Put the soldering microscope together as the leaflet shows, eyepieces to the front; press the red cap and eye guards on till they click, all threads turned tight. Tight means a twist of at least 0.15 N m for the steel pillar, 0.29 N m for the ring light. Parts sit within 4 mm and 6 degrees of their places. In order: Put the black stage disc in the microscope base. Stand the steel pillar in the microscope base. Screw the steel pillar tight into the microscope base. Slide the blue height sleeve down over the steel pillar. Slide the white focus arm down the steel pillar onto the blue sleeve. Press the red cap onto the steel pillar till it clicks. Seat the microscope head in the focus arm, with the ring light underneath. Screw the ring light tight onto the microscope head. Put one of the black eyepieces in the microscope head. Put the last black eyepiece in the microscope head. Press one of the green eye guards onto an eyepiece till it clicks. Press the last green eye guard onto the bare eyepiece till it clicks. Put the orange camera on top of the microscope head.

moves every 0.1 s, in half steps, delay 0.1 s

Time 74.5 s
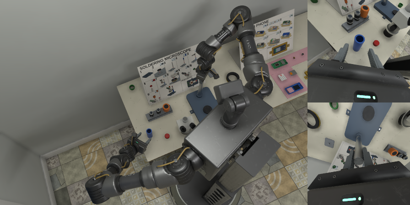C564 R555872464500600500450500413024e597775497 L466901387540562568586499449059e423814297

R498500501501492502500
R498500501501470502500
R500500500500442500500
R502500499500410500500e500496500
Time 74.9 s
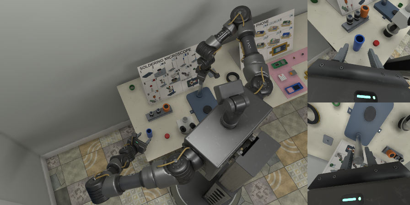C564 R554872464500600500462500408036e597775497 L466901387540562568586500449059e423814297

R502500499500386500500
R500500500500374500500
R500500500500372500500e497498499
R500500500500372500500
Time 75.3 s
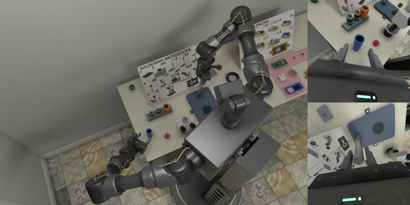C564 R554872464500600500537500407036e597775497 L466901387540562568586500449059e423814297

R500500500500372500500
R500500500500372500500e495498498
R500500500501372502500
R500498500501370502500
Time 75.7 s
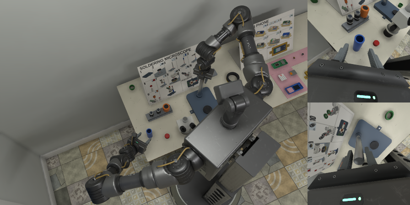C564 R554872464500600500595500469036e596775497 L466901387540562568586500449059e423814297

R502498499500370500500
R500500500502370499500e493496499
R500500500500372500500
R500500500500370500500
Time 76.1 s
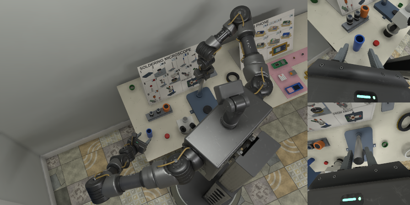C564 R554872464500600500584500554036e596775497 L466901387540562568586500449059e423814296

R500500500500372500500e503500501
R500500500501372502500
R500500500501370502500
R500500500500370500500e503500501
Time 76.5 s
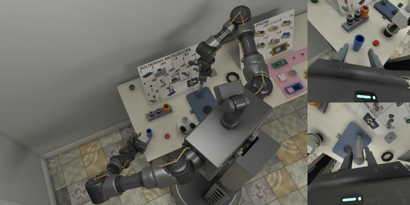C564 R554872464499600500511500599036e596775497 L466901387540562568586500449059e423814296

R500500500500374500500
R500500500500392500500
R500500500500416500477
R500500500500450500500e497494499
